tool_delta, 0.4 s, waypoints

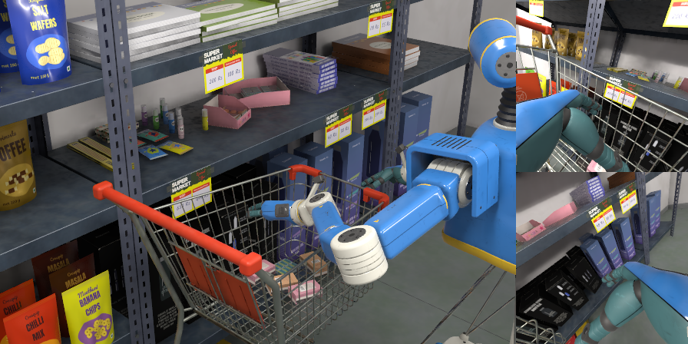R 326 969 1896, -86 50 -7, 10 31 95, 96, tips 15 -12 123, 21 106 124, 4 106 125. L 33 920 1658, -9 57 82, 100 6 7, 96, tips 15 12 123, 21 -106 124, 4 -106 125. Base. Camera 1728, 0 43 90, 100 1 0

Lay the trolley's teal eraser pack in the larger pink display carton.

R500500500500500500500 L514559552479470541500 B500500500
